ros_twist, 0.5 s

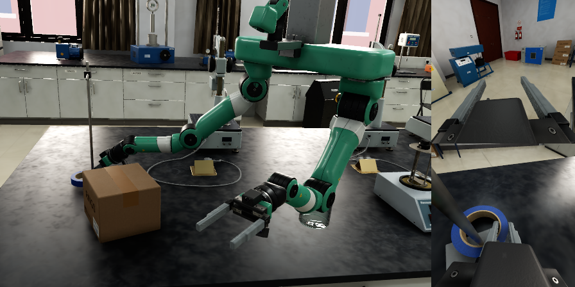R 380 -712 34, 31 -71 -63, -92 -39 0, 20. L 652 200 276, 99 0 -11, 0 -100 0, 80. Base. Camera 1192 630 711, -73 -60 -33, -65 75 6

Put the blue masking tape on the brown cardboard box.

right_twist: {linear: {x: -0.036, y: 0.030, z: 0.060}, angular: {x: -0.07, y: 0.00, z: -0.19}}
right_gripper: {position: 0.000}
left_twist: {linear: {x: 0.000, y: 0.000, z: 0.000}, angular: {x: 0.00, y: 0.00, z: 0.00}}
left_gripper: {position: 0.080}
cmd_vel: {linear: {x: 0.000, y: 0.000}, angular: {z: 0.000}}
